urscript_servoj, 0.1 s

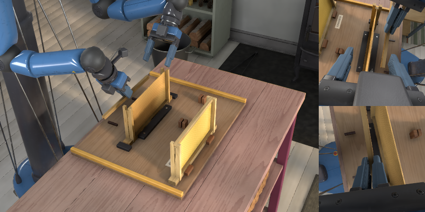R joints -2 -13 118 29 -91 106, 392 -93 153, 19 50 -85, 98 -18 11, 10. L joints -5 8 103 48 -106 -76, 459 25 227, -8 -71 -70, -99 12 -1, 73. Torso joints 773. Base. Camera 972 -1152 1028, -31 72 -62, 93 37 -3
servoj([-0.0421, -0.2258, 2.0622, 0.5124, -1.5934, 1.8453]) # right
rq_move(229) # right
servoj([-0.0841, 0.1473, 1.7933, 0.8334, -1.8513, -1.3314]) # left
rq_move(56) # left
set_torso([0.773])
set_base([0.000, 0.000, 0.0000])

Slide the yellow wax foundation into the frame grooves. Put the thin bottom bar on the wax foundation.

servoj([-0.1137, -0.1598, 2.1132, 0.4755, -1.6340, 1.9160]) # right
rq_move(255) # right
servoj([-0.0825, 0.1524, 1.7882, 0.8361, -1.8586, -1.3384]) # left
rq_move(0) # left
set_base([0.000, 0.000, -0.0001])
